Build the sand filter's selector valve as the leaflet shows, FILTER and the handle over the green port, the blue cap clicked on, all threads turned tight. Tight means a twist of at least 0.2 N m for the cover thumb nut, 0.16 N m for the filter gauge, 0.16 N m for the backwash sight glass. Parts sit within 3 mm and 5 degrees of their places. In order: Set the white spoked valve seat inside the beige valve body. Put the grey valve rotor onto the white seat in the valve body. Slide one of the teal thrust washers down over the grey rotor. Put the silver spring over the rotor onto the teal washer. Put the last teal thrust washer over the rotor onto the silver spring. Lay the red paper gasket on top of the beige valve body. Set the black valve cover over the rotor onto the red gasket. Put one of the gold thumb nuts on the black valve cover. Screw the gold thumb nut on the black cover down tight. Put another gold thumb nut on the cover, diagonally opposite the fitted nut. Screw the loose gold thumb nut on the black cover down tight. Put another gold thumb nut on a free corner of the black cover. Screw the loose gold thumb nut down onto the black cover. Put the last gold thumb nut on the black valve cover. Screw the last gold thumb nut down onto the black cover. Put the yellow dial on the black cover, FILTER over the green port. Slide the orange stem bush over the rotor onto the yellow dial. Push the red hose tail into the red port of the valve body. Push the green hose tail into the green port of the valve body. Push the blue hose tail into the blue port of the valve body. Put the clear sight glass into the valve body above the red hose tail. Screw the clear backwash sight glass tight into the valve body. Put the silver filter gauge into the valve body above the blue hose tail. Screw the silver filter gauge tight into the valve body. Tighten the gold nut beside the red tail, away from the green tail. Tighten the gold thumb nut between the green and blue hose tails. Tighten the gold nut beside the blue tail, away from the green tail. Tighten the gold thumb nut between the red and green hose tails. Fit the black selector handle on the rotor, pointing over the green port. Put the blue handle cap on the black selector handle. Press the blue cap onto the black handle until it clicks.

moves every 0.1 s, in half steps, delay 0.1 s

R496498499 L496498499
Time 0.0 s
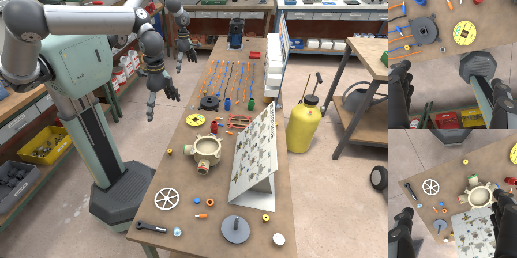C541 R464615423499600500551500586126t500425645i523574647m500574647r477574647e390531403 L482627538500600500449500414126t500576645i523426647m500426647r477426647e440538598

R496492499 L496492499
R496478499e503484503 L496478499e503480497
R496462499e504466501 L496462501e503462497
R496452499e503456503 L496452501e503452497
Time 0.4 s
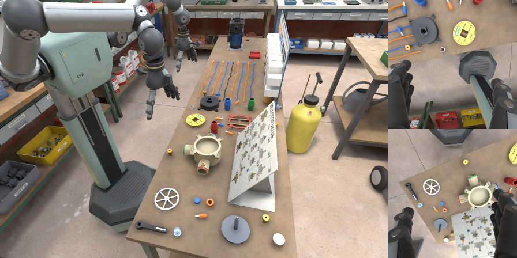C541 R464612423499600500551500586126t500425645i523574647m500574647r477574647e390529404 L482624538500600500449500414126t500576645i523426647m500426647r477426647e439537598

R496454501e503458503 L496452499e503454497
R496460499e505462503 L498458499e505458495
R498474499e506472502 L498472499e505468495
hold
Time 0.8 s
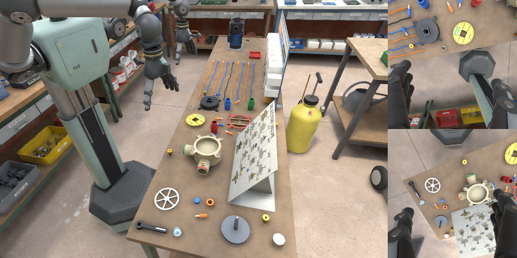C541 R464603423499600500551500586126t500425645i523574647m500574647r477574647e390520404 L482614538500600500449500414126t500576645i523426647m500426647r477426647e439527598

R496498499
hold
hold
hold
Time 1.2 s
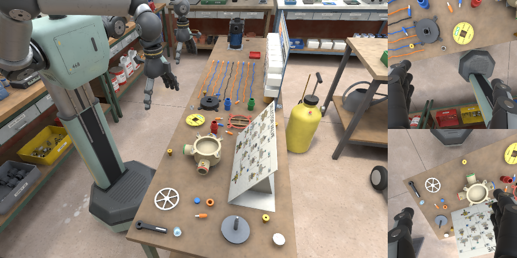C541 R464603423499600500551500586126t500425645i523574647m500574647r477574647e391518403 L482614538500600500449500414126t500576645i523426647m500426647r477426647e440525598

hold
L496498501500498500500
L497498503498494499500
L498500506498490499500
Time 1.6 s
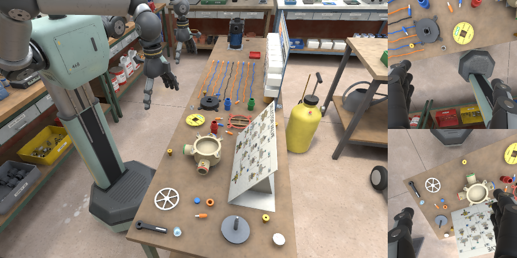C541 R464603423499600500551500586126t500425645i523574647m500574647r477574647e390518403 L481614539500600500450500413126t500576645i523426647m500426647r477426647e439525598

L499500510498484499500
L499502512496480499500e493506511
L498504514494476500500e490508514
L498504516494472500500e490514516
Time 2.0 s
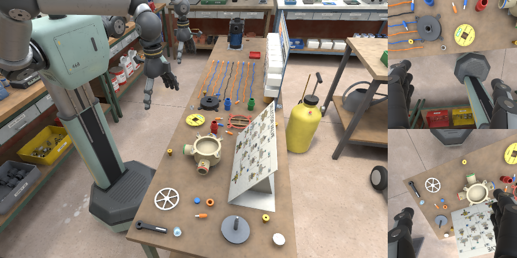C541 R464603423499600500551500586126t500425645i523574647m500574647r477574647e390518403 L482615541500600497461497408126t500576645i523426647m500426647r477426647e438528601

L498506516493466502500e491520520
L496510515493464504500e491520520
L496512515493460504500e492526523
L494516515490456506500e489532526
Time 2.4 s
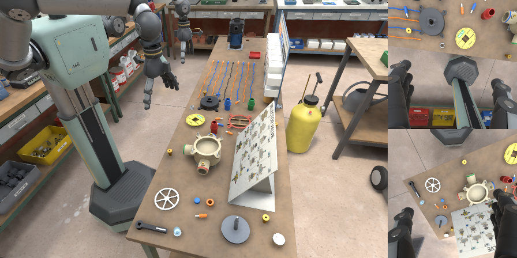C541 R464603423499600500551500586126t500425645i523574647m500574647r477574647e390518403 L482617544499600491486491401126t500576645i523426647m500426647r477426647e435532606

L493518513490454508500e489536526
L492522508489454510500e494540523
L491524502489452512500
L491526496489452512500
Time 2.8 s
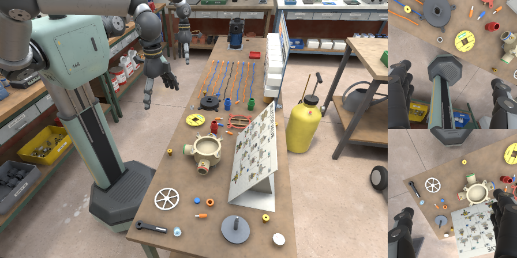C541 R464602423499600500551500586126t500425645i523574647m500574647r477574647e390518403 L481622547497598482522483404126t500576645i523426647m500426647r477426647e432540612

L488530489488450513500e502554517
L488532482487450517500e507560514
L488532476489452520500e512562511
L487532470490452522500e514560508
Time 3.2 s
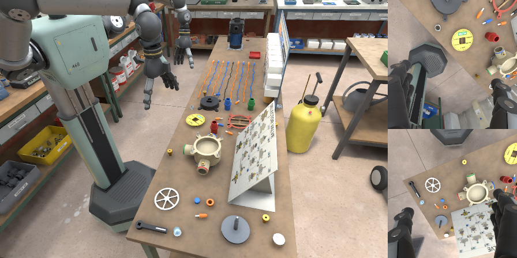C541 R464603423499600500551500586126t500425645i523574647m500574647r477574647e390518403 L480628544494596472557480421126t500576645i523426647m500426647r477426647e432550616

L485532461492452525500e520560503
L485532455493454525500e526558494
L484528450495456526500e530554489
L484526444497458526500e535550484
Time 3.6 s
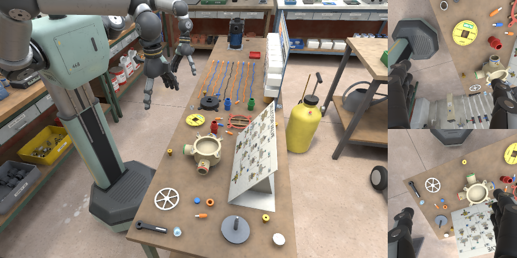C541 R464603423499600500551500586126t500425645i523574647m500574647r477574647e390518403 L477636535488592463584489447126t500576645i523426647m500426647r477426647e435562617

L482522442499460527500e537546478
L481520439501462527500e540546475
Re503502503 L483518440504464526500e543536468
L485514440508466525500e544524464
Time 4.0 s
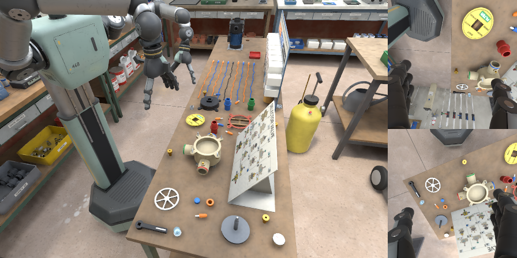C541 R464603423499600500551500586126t500425645i523574647m500574647r477574647e390518403 L474641522481589458596508474126t500576645i523426647m500426647r477426647e443572613

L483510438512462526500e550516457
L483508440515464522500e553506454
L484508448516468519500e549500455
L488506458518468517500e541494455
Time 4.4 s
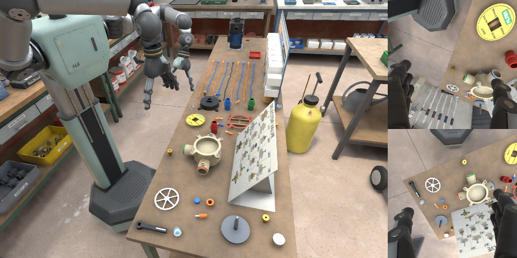C541 R464603423499600500551500586126t500425645i523574647m500574647r477574647e390518403 L471643510477589461597525500126t500576645i523426647m500426647r477426647e452576605

L491502465519468513500e538484456
L493500469520470509500e538476456
L498500477521470506500e534474457
L502498484522470504500e528468456
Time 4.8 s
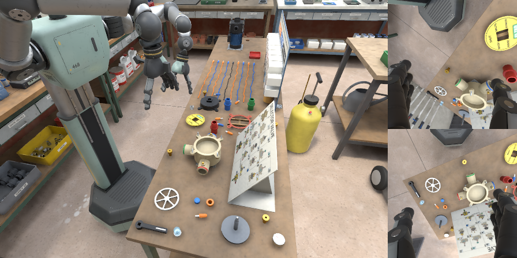C541 R464603423499600500551500586126t500425645i523574647m500574647r477574647e390518403 L470645503476592468591533526126t500576645i523426647m500426647r477426647e461572595

L505496489522470502500e527464459
L508496494523468500500e523460460
L510494501521470497500e517458467
L514492504520470495500e513458466
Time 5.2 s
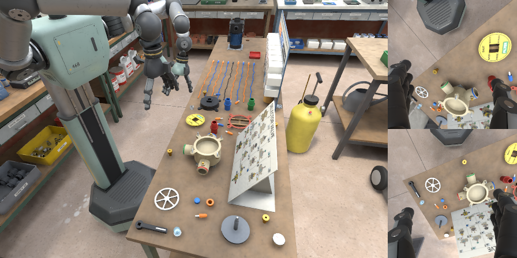C541 R464603423499600500551500586126t500425645i523574647m500574647r477574647e390518403 L472645501481596479581527552126t500576645i523426647m500426647r477426647e466565587

L517492506518472494500e510456468
L518490511517472492500e507460475
L517488513515474491500e504464478
L517488513515476491500e503462474
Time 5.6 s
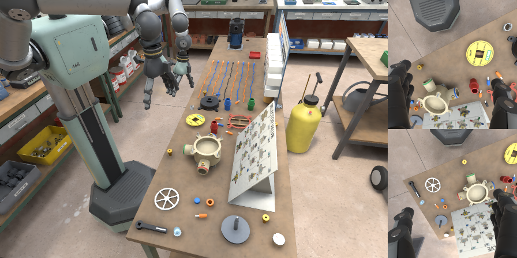C541 R464603423499600500551500586126t500425645i523574647m500574647r477574647e390518404 L477643503489599489569516571126t500576645i523426647m500426647r477426647e468556581

L517488513513478491500e502464478
L515488512510480492500e500472484
L513488512508482494500e499476487
L512490509508484494500e500478485
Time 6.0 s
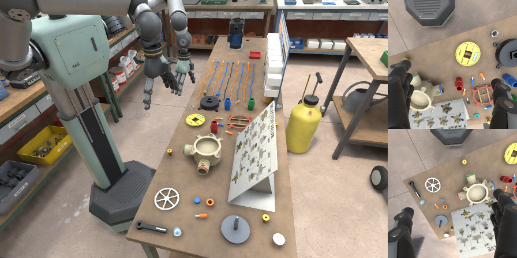C541 R464603423499600500551500586126t500425645i523574647m500574647r477574647e390518403 L481641506496600496557505582126t500576645i523426647m500426647r477426647e468548578

L508492508506488493500e499482487
L505492505503492495500e499484489
L501494502e500492492
hold
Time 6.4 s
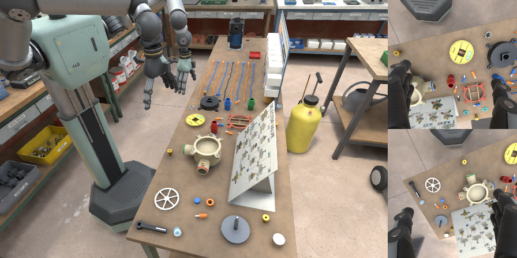C541 R464603423499600500551500586126t500425645i523574647m500574647r477574647e390518404 L483639508500600499550500586126t500576645i523426647m500426647r477426647e467544576

L498498501
hold
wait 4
L494496498
L492496498
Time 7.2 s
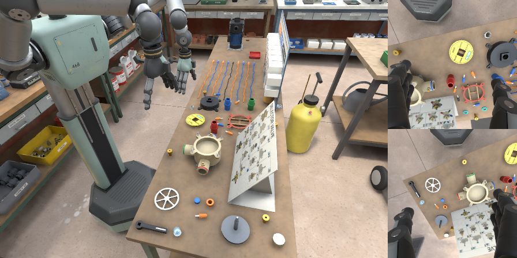C541 R464603423499600500551500586126t500425645i523574647m500574647r477574647e390518403 L483639508500600499550501586126t500576645i523426647m500426647r477426647e467544576

hold
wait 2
Ri500503499r500503499
Ri500511495r500511495
Ri500517491r500517491
